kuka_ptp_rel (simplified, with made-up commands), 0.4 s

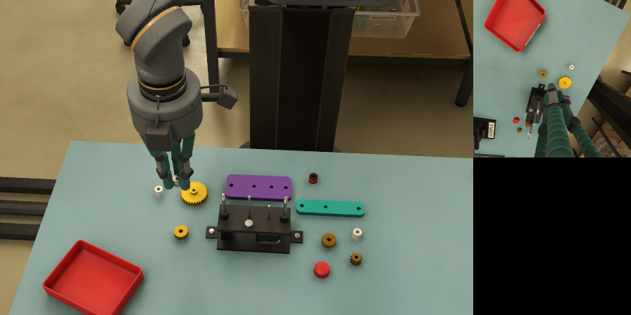R joints 18 5 38 94 -15 56 -7, 582 -202 127, 0 0 -100, -50 -87 0, 15. Torso joints 817. Base. Camera 1155 -46 857, -65 -7 -76, -8 100 -2

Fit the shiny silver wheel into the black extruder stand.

PTP_REL {A1 -7.00, A2 -2.20, A3 -4.02, A4 2.46, A5 -0.52, A6 1.89, A7 8.58}
GRIP(9.6)
